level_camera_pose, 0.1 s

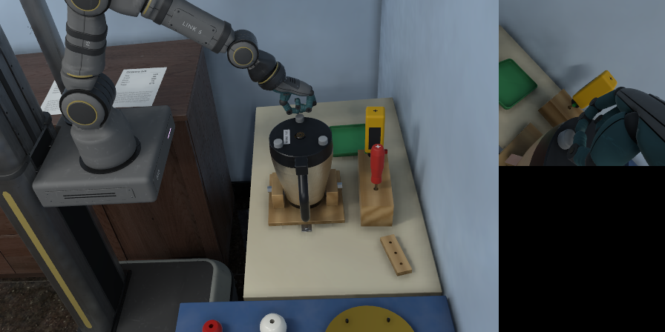R 23 731 960, 0 100 0, 100 0 -5, 0, tips 15 34 89, 18 44 90, 6 37 54. Base. Camera 952, -9 67 74, 99 13 0
R506683490500600500600500495000t500500500i500500500m500500500 B500500500

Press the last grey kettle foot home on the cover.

R506681490500600500600500496000t502511492i501489490m500500502
